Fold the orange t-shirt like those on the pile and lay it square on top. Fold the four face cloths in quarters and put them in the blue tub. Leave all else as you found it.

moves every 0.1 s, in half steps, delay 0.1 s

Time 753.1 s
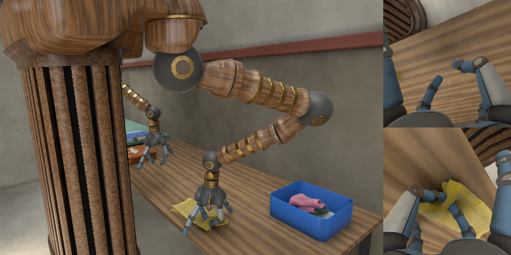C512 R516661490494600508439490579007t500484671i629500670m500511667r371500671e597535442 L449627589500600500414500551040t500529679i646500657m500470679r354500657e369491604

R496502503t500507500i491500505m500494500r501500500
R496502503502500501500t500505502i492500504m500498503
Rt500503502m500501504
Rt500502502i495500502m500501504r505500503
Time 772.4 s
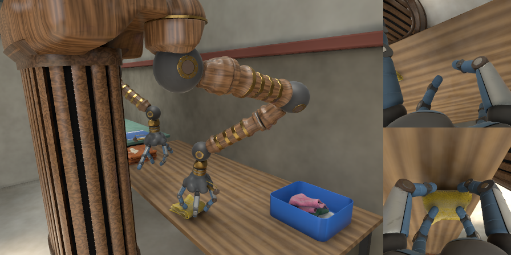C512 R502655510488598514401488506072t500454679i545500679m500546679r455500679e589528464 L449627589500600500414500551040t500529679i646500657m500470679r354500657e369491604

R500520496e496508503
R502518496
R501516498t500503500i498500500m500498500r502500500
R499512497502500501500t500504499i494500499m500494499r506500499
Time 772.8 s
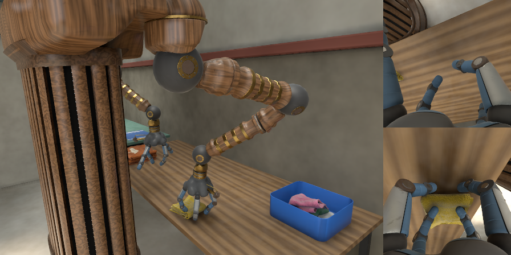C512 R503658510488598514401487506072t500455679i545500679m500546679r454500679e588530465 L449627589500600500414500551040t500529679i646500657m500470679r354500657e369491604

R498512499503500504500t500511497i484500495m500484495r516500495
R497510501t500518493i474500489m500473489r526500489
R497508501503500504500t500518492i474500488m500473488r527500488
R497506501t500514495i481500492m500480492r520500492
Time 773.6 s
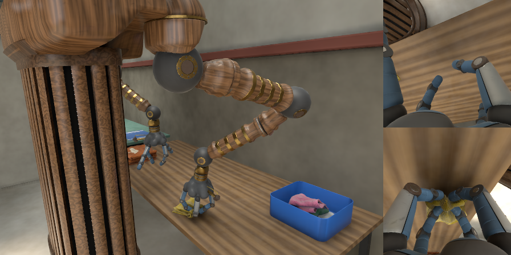C512 R502659511485597517401484505026t500476672i518499670m500521671r478499671e589532461 L449627589500600500414500551040t500529679i646500657m500470679r354500657e369491604

R496504503505500503500t500508497i489501496m500487494r514501494
R495504502505500504500t500509496i488501495m500486493r514501493
R496504500505500504500m500485493r515501493
R497504501505500504500t500509496
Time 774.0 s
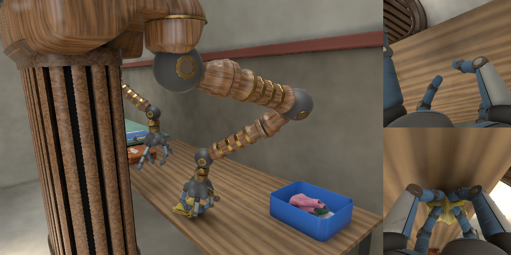C512 R501659511483597520402482505023t500478673i517498671m500521672r479499672e590533459 L449627589500600500414500551040t500529679i646500657m500470679r354500657e369491604

R497504501506500505500t500509496i488502494m500485492
R497504501506500505500t500510496i487502494m500484492r516501492
R496504500506500505500
R496506500505498503500t500510495m500483491r517500491
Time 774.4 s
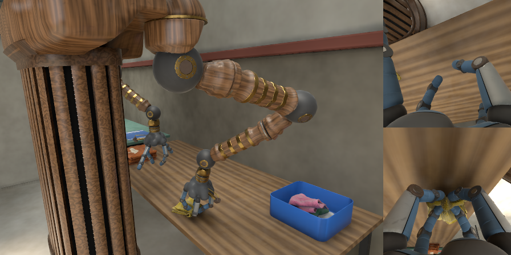C512 R501659512479595523403478504022t500479674i517498671m500520673r480500673e592535455 L449627589500600500414500551040t500529679i646500657m500470679r354500657e369491604

R496506500504500502500t500511495i486502493m500482491
R495506502m500482490r518500490
Rt500511494
R496508503t500512494i485502492m500481490
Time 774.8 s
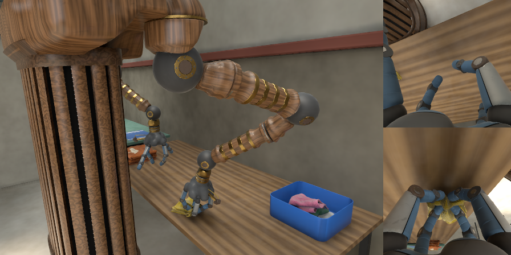C512 R500659513478594526403476504021t500479675i517498672m500520674r480500674e592536453 L449627589500600500414500551040t500529679i646500657m500470679r354500657e369491604

R496508503r519500490
R495508502
Rm500481489
R497508501i484502492
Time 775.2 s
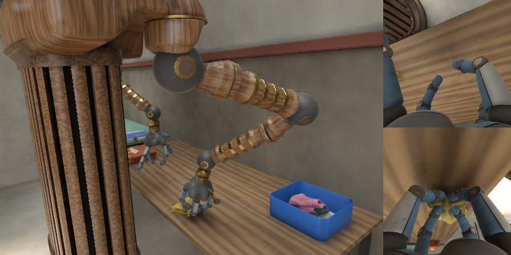C512 R500659513478594526403476504021t500480675i516498672m500520674r480500674e592537453 L449627589500600500414500551040t500529679i646500657m500470679r354500657e370491604

Rt500512493
Rm500480489r520500489
hold
hold
Rt500513493
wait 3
R494496504
R492484507
R491470509i484502491
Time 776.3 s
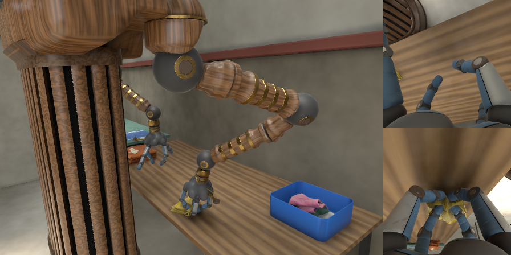C512 R499659514478594526403476504021t500480675i516498673m500520675r480500675e592536454 L449627589500600500414500551040t500529679i646500657m500470679r354500657e369491604

R492458507t500511494i487502492m500482490r517500490
R496452503t500505498i494502498m500491496r509501496
R500448500t500503499i498502500m500494498r505501498
R504446500e513448506
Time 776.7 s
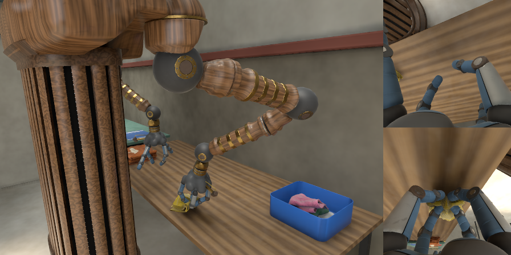C512 R498650516478594526403476504021t500479676i516498673m500520675r480499675e592531456 L449627589500600500414500551040t500529679i646500657m500470679r354500657e369491604

R511446501t500505498i496501498m500492496r507501497
R514446503t500507497i492501496m500488494r511500495
R521448502t500509495i489501494m500485492r514500493
R524452501t500511494i487501492m500483490r517500491
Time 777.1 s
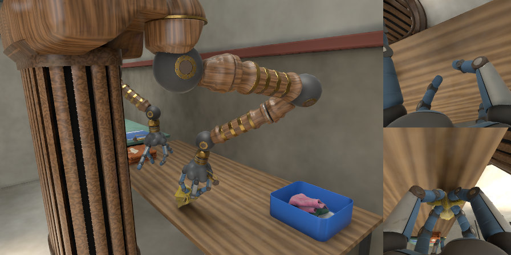C512 R500638516478594526403476504023t500479677i517499675m500521677r479500676e595520456 L449627589500600500414500551040t500529679i646500657m500470679r354500657e369491604

R523458498t500513493i484501491m500480489r519500490
R521466497t500515492i482501489m500478487r521500488
R519474498i481502489m500477487r522500487
R511486496t500513493i484502491m500480489r519500489
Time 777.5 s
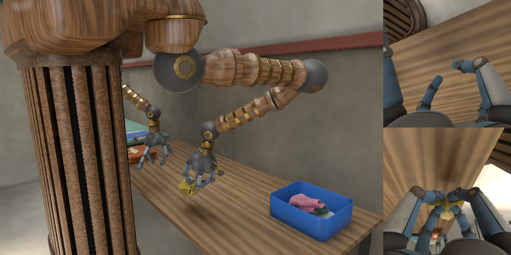C512 R505628517478594526403476504020t500480676i516498674m500520676r481500676e598509454 L449627589500600500414500551040t500529679i646500657m500470679r354500657e369491604

Rt500507496i492502496m500488494r511500494
Rt500505498i496502498m500492496r507500497
hold
hold
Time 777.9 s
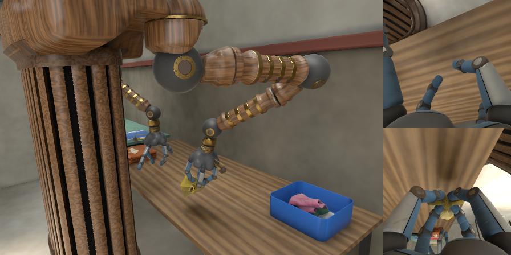C512 R507627516478594526403476504022t500479677i517498675m500521677r480499676e598507453 L449627589500600500414500551040t500529679i646500657m500470679r354500657e369491604

Ri494501498r509501496
hold
Rm500490495
Rt500507497i493501497
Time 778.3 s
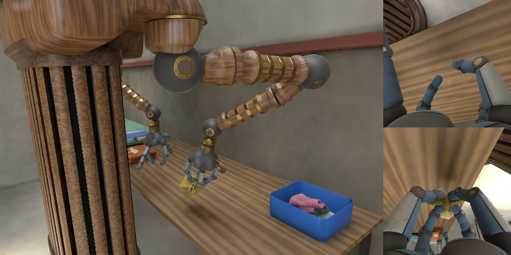C512 R507627516478594526403476504023t500479678i517499675m500521677r480500677e598507453 L449627589500600500414500551040t500529679i646500657m500470679r354500657e369491604

hold
hold
Rm500489495r510500496
hold
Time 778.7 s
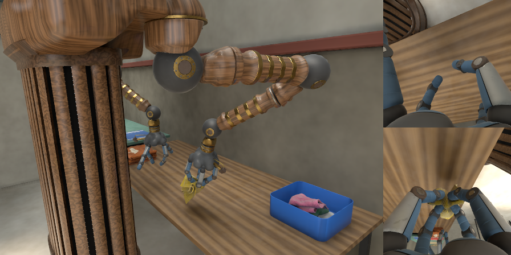C512 R507627516478594526403476504022t500479678i517499676m500521677r479500677e598507453 L449627589500600500414500551040t500529679i646500657m500470679r354500657e369491604

Rr510500495
hold
Rt500508496
Rr510500495
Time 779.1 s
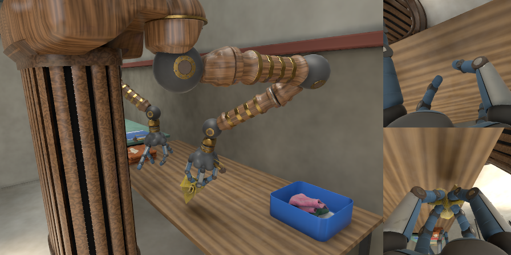C512 R507627516478594526403476504022t500479678i517499676m500521678r480500677e598507453 L449627589500600500414500551040t500529679i646500657m500470679r354500657e369491604

hold
hold
hold
R512492497
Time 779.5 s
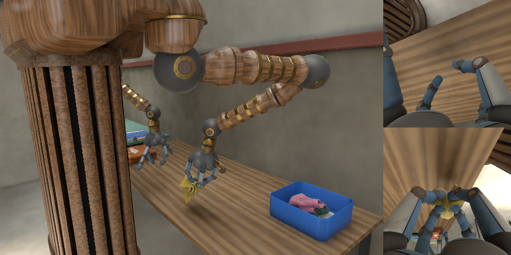C512 R507627516478594526403476504022t500479678i517499676m500521678r480500677e598507453 L449627589500600500414500551040t500529679i646500657m500470679r354500657e369491604

R524482496502500501500
R532476493
R537476493502500501500e510450476
R543474494
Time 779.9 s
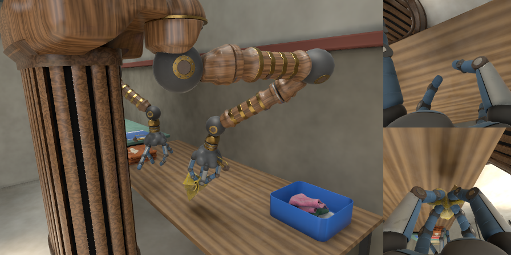C512 R511623516478594526403476503022t500479678i517499676m500521678r480500677e600501449 L449627589500600500414500551040t500529679i646500657m500470679r354500657e369491604

R547470494501502503500
R551468491
R554470491502502501500
R560470491504502502500
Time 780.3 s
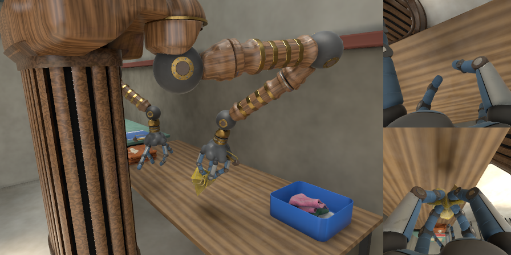C512 R521617515477593527403475504022t500479678i517499676m500521678r480500677e601489443 L449627589500600500414500551040t500529679i646500657m500470679r354500657e369491604

R563470493e501448456
R566472492e509468440
R570476489502502501500e512492426
R572482489503502504500e511500423
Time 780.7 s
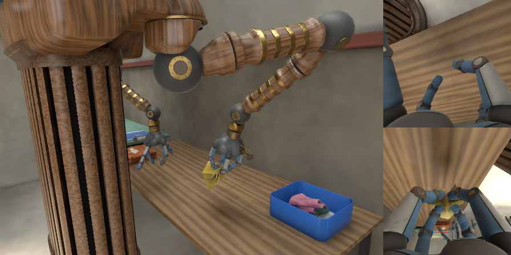C512 R535610514476593529404474505022t500479678i517499676m500521678r480500677e603478432 L449627589500600500414500551040t500529679i646500657m500470679r354500657e369491604

R574486489503502504500e510508425
R578488491504502502500e507508430
R580490490504502502500e503504439
R583490489504502502500e500506445
